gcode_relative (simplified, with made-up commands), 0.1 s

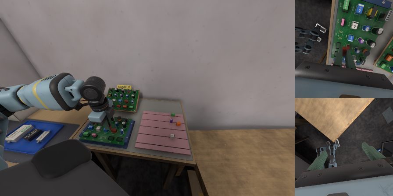R 341 -363 218, 0 0 -100, 0 -100 0, 110. L 352 367 86, 1 0 -100, 91 41 0, 11. Base. Head 32 36. Camera 196 46 473, 69 43 -59, 53 -85 0

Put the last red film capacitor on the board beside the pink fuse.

T2 G91 G1 X-10.1 Y7.0 Z-2.8 A0.0 B0.0 C0.0 S0.0
